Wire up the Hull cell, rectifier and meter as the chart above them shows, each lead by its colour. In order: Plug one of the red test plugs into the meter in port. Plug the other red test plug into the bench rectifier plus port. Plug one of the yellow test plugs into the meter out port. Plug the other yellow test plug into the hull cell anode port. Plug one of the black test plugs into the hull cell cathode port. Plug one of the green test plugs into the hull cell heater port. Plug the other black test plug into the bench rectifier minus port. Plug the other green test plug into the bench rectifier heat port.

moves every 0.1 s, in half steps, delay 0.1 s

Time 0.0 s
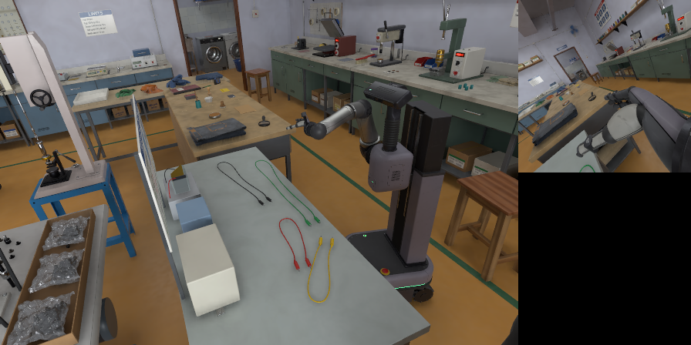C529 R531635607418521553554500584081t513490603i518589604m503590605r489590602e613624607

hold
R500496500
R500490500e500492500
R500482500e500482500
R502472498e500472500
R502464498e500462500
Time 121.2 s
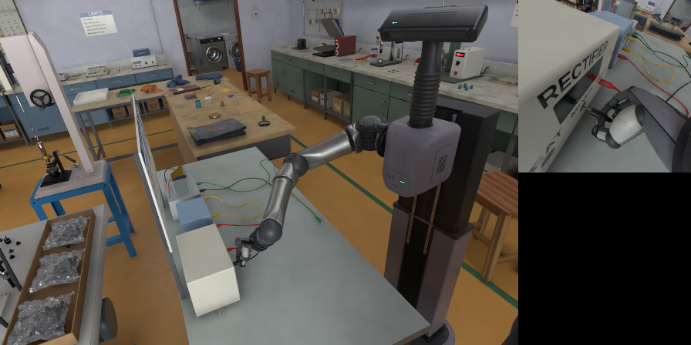C529 R467684435457586471469516594002t515528590i515547591m506538553r492536547e522629493

hold
hold
Rt502514492i503486491
R498498498t503521487i504481486
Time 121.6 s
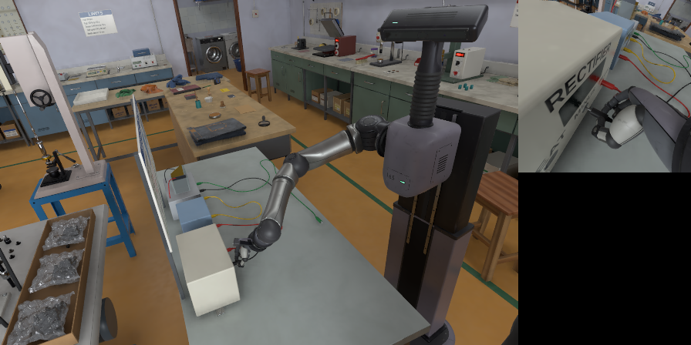C529 R466684435457586471468516594002t514528590i515547591m506538553r492536547e522629492

R496498496t504521486i505480485r500501500
R493498493t504522486i505479484
R491498493
R487498491
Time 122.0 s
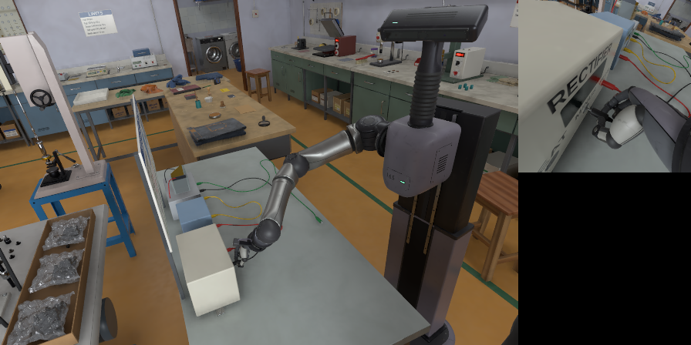C529 R465684435457586471468515594002t514529590i515548592m506538553r492536547e522629491

R485498490
R485498490
R485496490
R483498488
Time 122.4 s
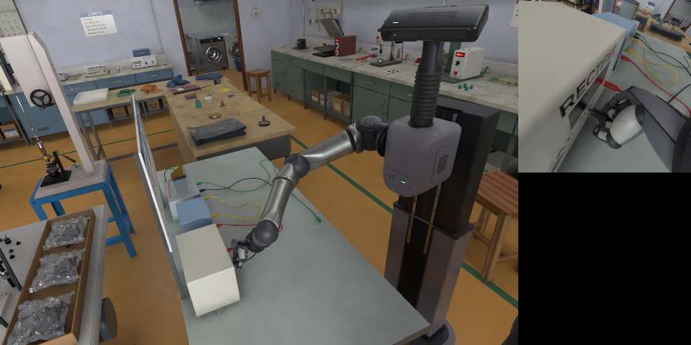C529 R464684434457586472469515594001t513529590i515548592m506538553r492537547e523629490

R481498488
R481498488
R485498488
R481498488
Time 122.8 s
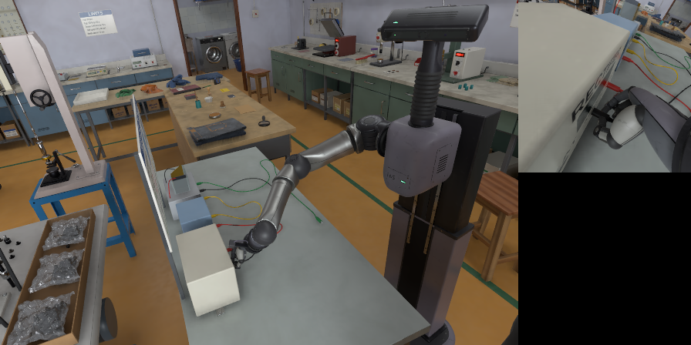C529 R463684434457586472469515594001t512529590i515548592m506538553r492537547e523628488

R479498488
R477498485
R498502496500500500500
R500500498
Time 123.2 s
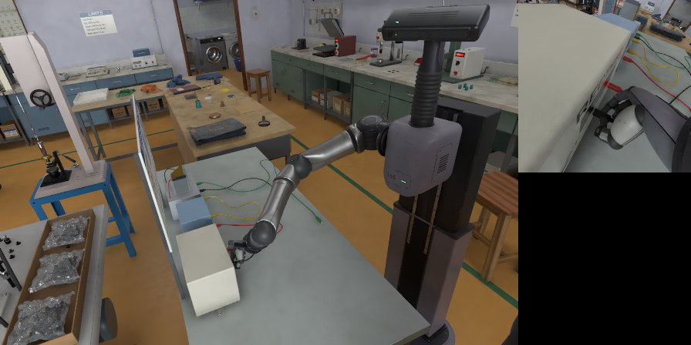C529 R462684433457586472469515594000t510530589i515548592m506538553r492537547e523628487

hold
R498500496
hold
hold
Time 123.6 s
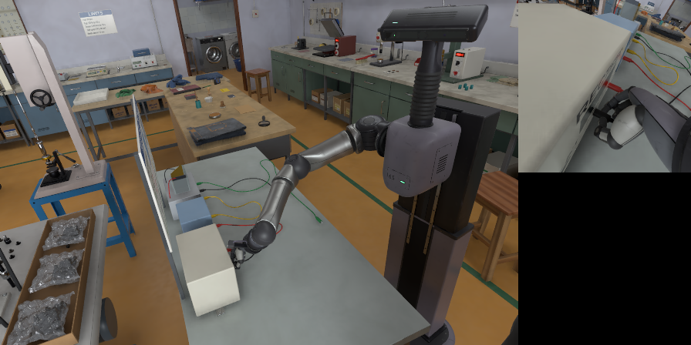C529 R462684433457586472469515594001t511530589i515548592m506538553r492537547e523628488

R502498496500498502500
R506496499
R508496499
hold
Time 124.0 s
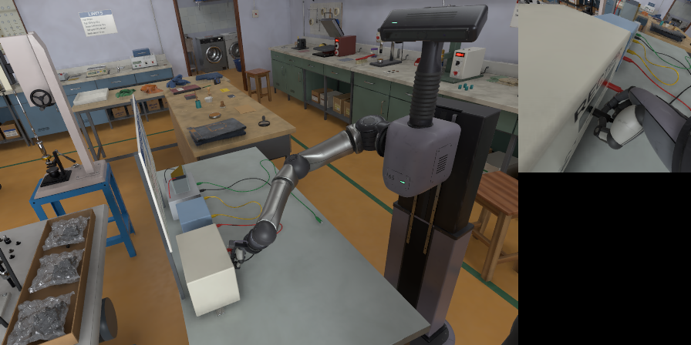C529 R463684433457586472468515594001t512530590i515548592m506538553r492537547e523628489

R506496499
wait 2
Rt502512494i503488493
R506494501t499500500i500499500
R508492501t500498500i500501500
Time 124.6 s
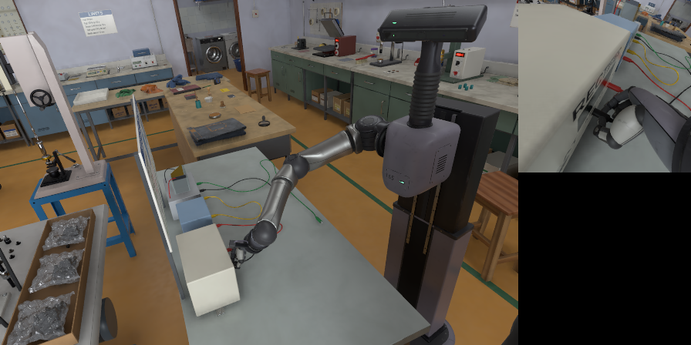C529 R463684433457586472468515594001t513529590i515548592m506538553r492537547e522628489

R510492501t500497500i500503500
R515486506t501496499i500503499
R523478511500498500500t500493500i499508499m500499502r500499502
R538472524500486500500t501494501i499508499m500499505r500499504
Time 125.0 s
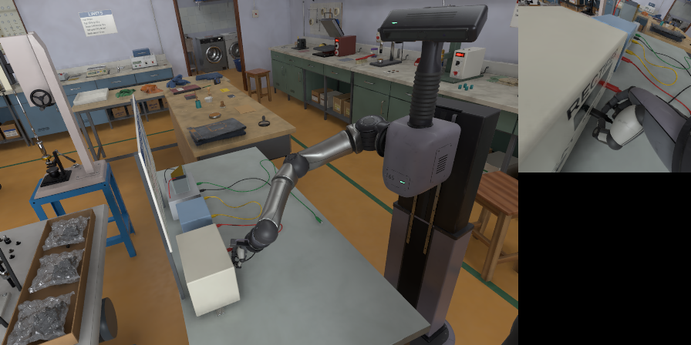C529 R464683434457586471468515594005t513527590i515551593m506538553r492537547e522628490

R556472540502470502500i499506499m500498506r500499504
R580474565504452504500m500499506r500499505
R599476585504440504500t501500500m499500505r500499504e514476664
R612482601504432504500i500499500r500499504e535474681
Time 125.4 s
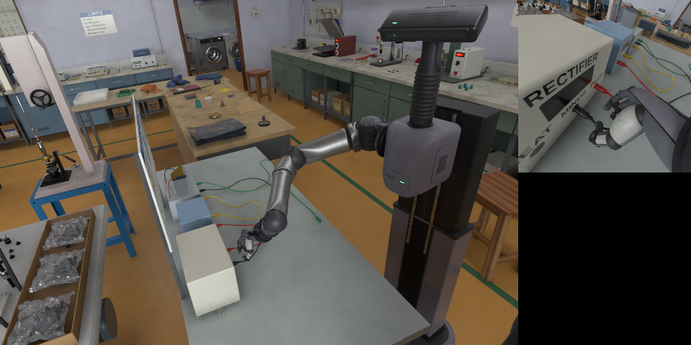C529 R473678441461585465452513587014t513521591i514558591m506536560r492535552e522624510

R617486607504430504500e557470685
R611490611503430506500
R601492609501430506500
R583496609501430506500
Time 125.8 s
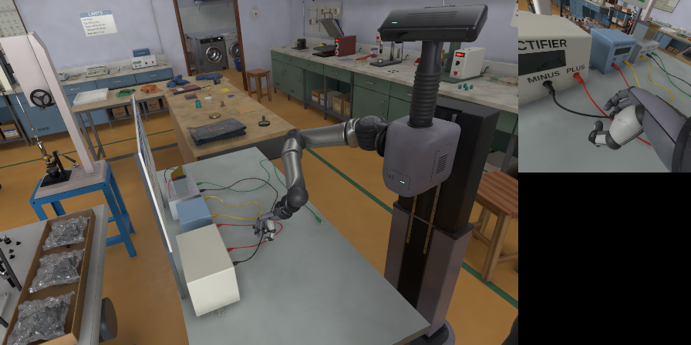C529 R490676456472585455425510566013t514521590i514558591m505536562r492534555e528621532

R568498612500430504500
R559500621499430506500
R562502629497430506500
R582506634497430508500
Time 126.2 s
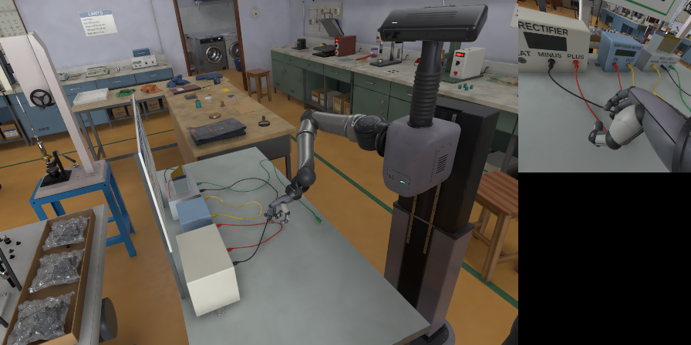C529 R502676474489584447405507531013t514521590i514557591m505536562r492534555e549611557

R605508626497428508500
R626514604497428506500
R633518575495430506500
R627524536496438504500
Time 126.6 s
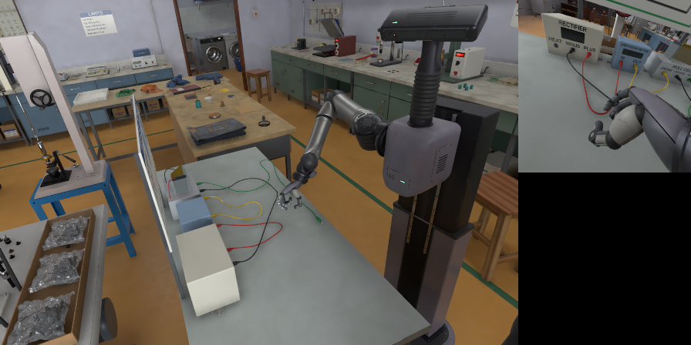C529 R518678495507584446400503492013t514521590i514557591m505536562r492534555e576597567

R612528506496450502500
R576522490498468500500
R539514490
hold
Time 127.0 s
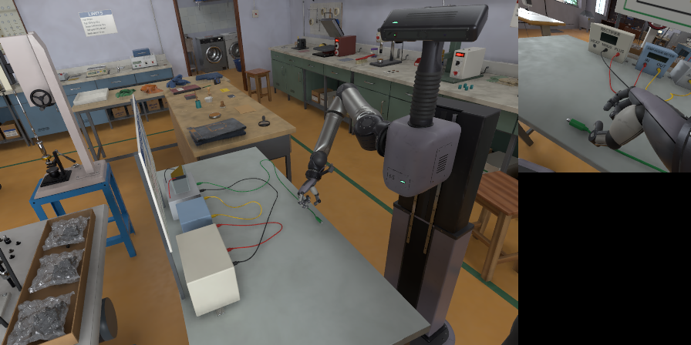C529 R538681499521583448407500462013t514521590i514557591m505536562r492534555e585593568

hold
R500500498500498500500
R500500498
hold
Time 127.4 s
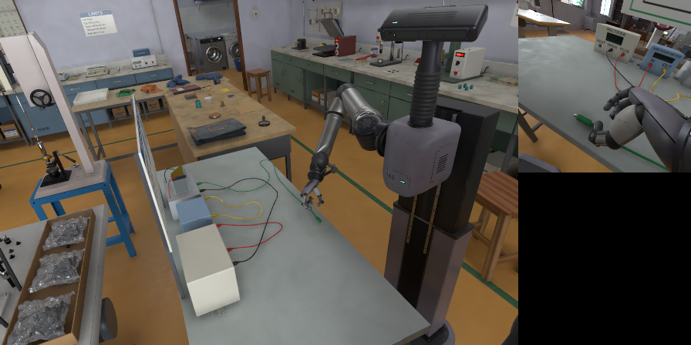C529 R539682498523583449408500460013t514521590i514557591m505536562r492534555e585593568

hold
R501522486
R505544476
R507556469
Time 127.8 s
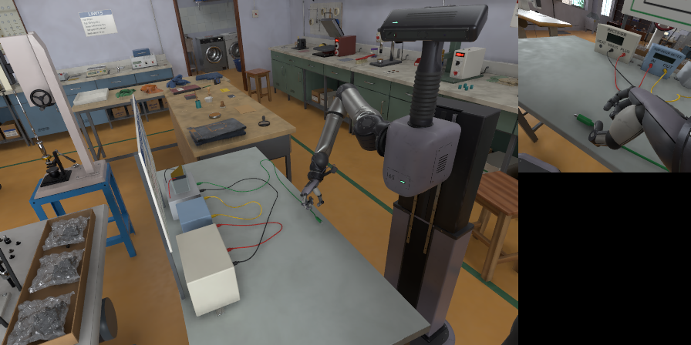C529 R539683498523583449409500459013t514521590i514557591m505536562r492534555e585594568

R507554469502500500500
R509540475
R506524481
R505512490
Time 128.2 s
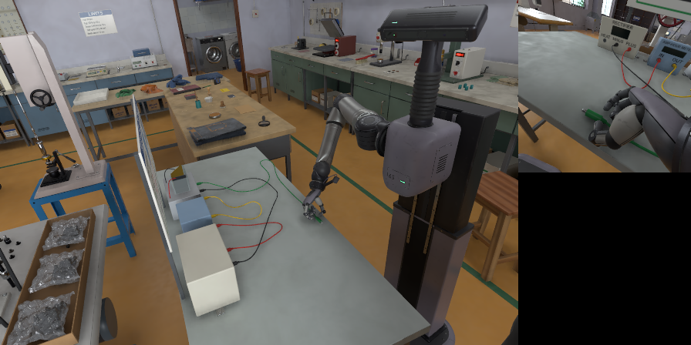C529 R541692493523583449409500459013t514521590i514557591m505536562r492534555e582604569

hold
R500502498
hold
hold
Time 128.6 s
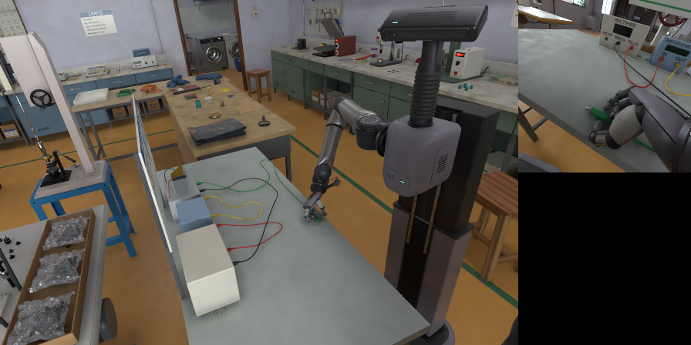C529 R541693492523583449409500459013t514521590i514557591m505536562r492534555e582606569

hold
Ri500501500
Rt500505500i500495500
hold
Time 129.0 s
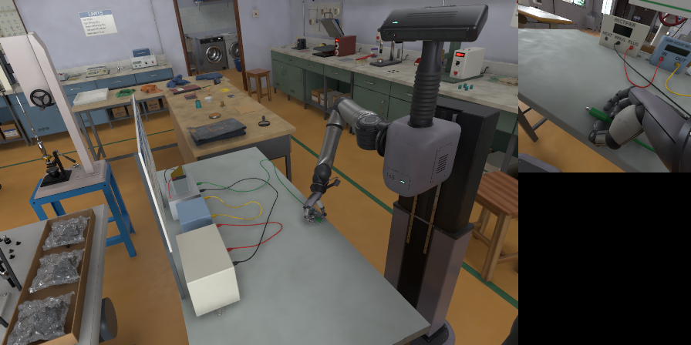C529 R541693492523583449409500459013t514521590i514557591m505536562r492534555e582606569

hold
Ri501495500
Ri501495500
Rt500499500i501495500
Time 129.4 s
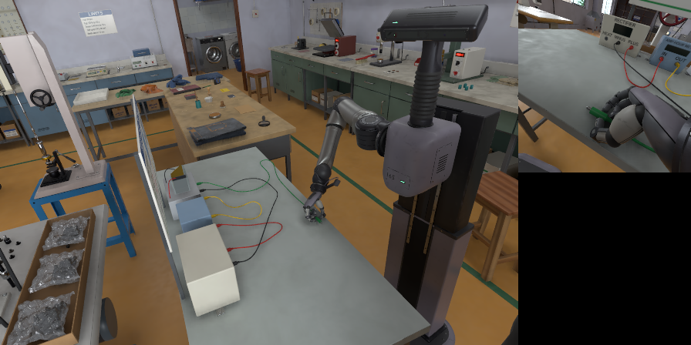C529 R541693493523583449409500459005t515526591i515551592m505536562r492534555e582606569

Rt500496500i501495500
Ri500497500
Rt500503499i500497498
Rt500508498i500496497m501500497r500500497
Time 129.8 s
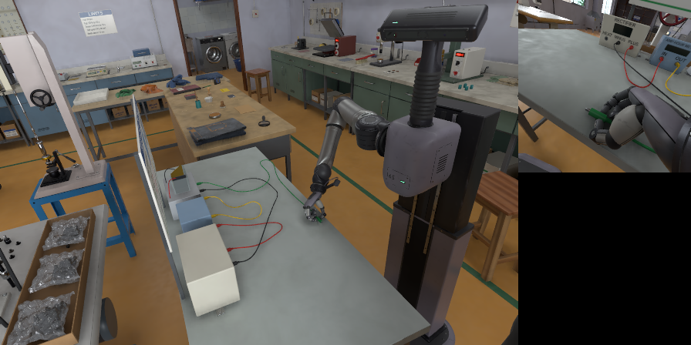C529 R541693493523583449409500459006t515523590i516547592m505536562r492534555e582606569

R500496498
R500488498t501506498i501496498
R491476493500506498500t501506498i501495498m500500497r500500498
R475458485502520498500r500500498
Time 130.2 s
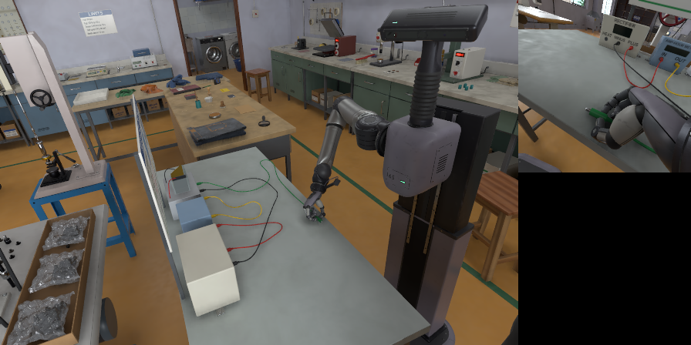C529 R541692493523583449409500459003t514526590i516547591m506537559r492534552e582606569

R446448464502536496500t501507497i501494497m500500497r500500498
R410444436503550494500i501493496m500500497r500500498
R391450406503556492500r500500498
R390458384503560492500t501509497i502491496m500500498r500500498
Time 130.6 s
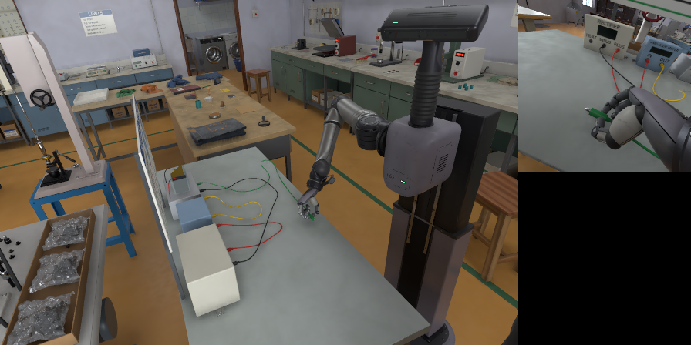C529 R531685486514583446402503479002t515527590i516547591m506537556r492534550e580605569

R407466371503562492500t501510496i502490495m500501498r500501498
R430472368503564494500t501511495i502489494
R447478372502564496500t502513494i501488493e297492347
R455484376502564496500t503513493i502488492r500501499e325490328
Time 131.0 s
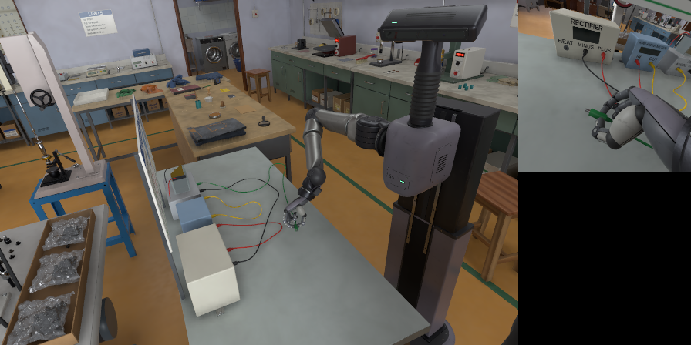C529 R516679466500583445401509513002t514527591i516546592m506538553r492535548e552612559

R450490382500564496500m500500499e362494322
R440494385498564496500
R428500386498562496500
R416504386496562496500
